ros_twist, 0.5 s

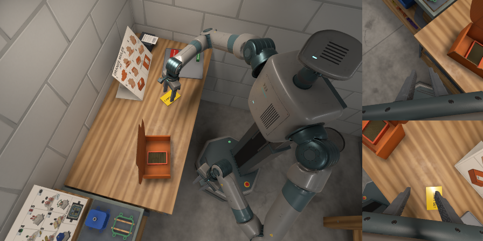R 445 -392 183, 14 4 -99, 27 -96 0, 71. L 434 173 157, 33 4 -94, 43 -89 11, 36. Base. Camera 614 304 1329, -15 -40 -90, -96 28 4

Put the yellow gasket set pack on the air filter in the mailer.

right_twist: {linear: {x: -0.026, y: -0.067, z: -0.084}, angular: {x: 0.00, y: 0.00, z: 0.14}}
right_gripper: {position: 0.092}
left_twist: {linear: {x: 0.001, y: 0.001, z: -0.001}, angular: {x: 0.00, y: 0.00, z: 0.00}}
left_gripper: {position: 0.036}
cmd_vel: {linear: {x: 0.000, y: 0.000}, angular: {z: 0.000}}
